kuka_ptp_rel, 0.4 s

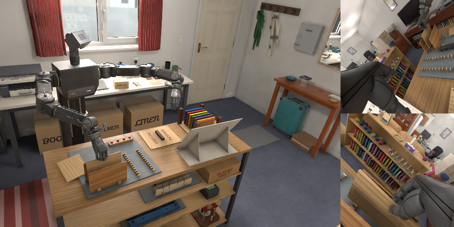R joints 88 22 -98 57 69 -51 49, 721 -129 190, 1 7 -100, 100 -3 1, 3, tips 13 30 105, 17 45 105, 3 47 105, -10 43 102, -23 43 92. L joints 98 59 -93 52 131 -66 -60, 623 425 316, 15 -15 -98, -69 69 -21, 81, tips 13 10 103, 18 -89 104, 3 -90 105, -11 -90 102, -24 -88 86. Torso joints 825. Base. Camera 1715 -583 1079, -65 59 -48, 63 77 9

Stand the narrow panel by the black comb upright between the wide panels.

R: PTP_REL {A1 -0.22, A2 -0.18, A3 0.11, A4 -0.30, A5 -0.11, A6 0.11, A7 -0.08}
R: GRIP(0.0)
